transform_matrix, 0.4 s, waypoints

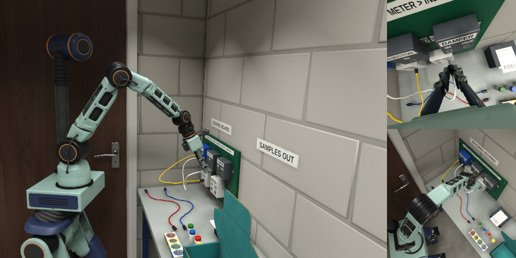R 573 244 235, 43 17 -89, 37 -93 0, 13. Base. Camera 588 -1190 700, -5 98 -19, 100 6 4
matrix: 0.826 0.370 0.425 0.573 0.332 -0.929 0.165 0.244 0.456 0.004 -0.890 0.235; gripper: 0.013
base: 0.000 0.000 0.000

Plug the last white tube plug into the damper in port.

matrix: 0.825 0.362 0.434 0.590 0.323 -0.932 0.164 0.243 0.464 0.004 -0.886 0.235; gripper: 0.000
